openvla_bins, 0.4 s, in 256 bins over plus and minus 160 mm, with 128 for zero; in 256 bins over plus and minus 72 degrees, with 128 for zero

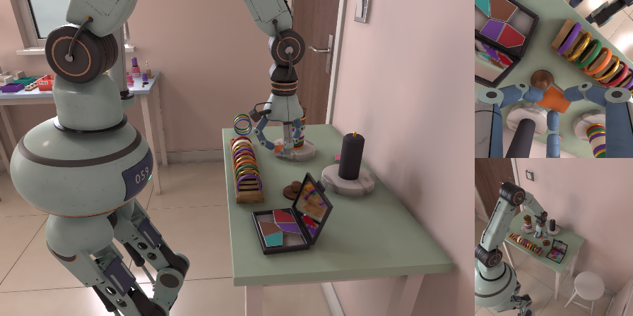R 110 -19 830, 2 89 46, -14 -46 88, 34, tips 0 -25 132, 22 12 132, -22 11 133. Base. Camera 494, -2 -89 -46

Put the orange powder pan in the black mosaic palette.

118 156 72 129 185 157 34 128 128 128 128 128 128 128 128 128 128 128 128
